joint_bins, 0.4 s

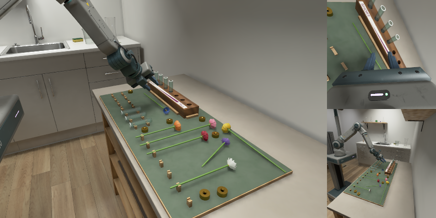R joints -26 47 -14 105 -42 -25 -11, 687 218 935, 64 36 -68, 77 -32 55, 36. Torso joints 587. Base. Camera 440 -679 1273, 28 85 -44, 95 -33 -2

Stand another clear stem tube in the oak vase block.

102 118 99 149 87 130 55 82 128 128 128 128
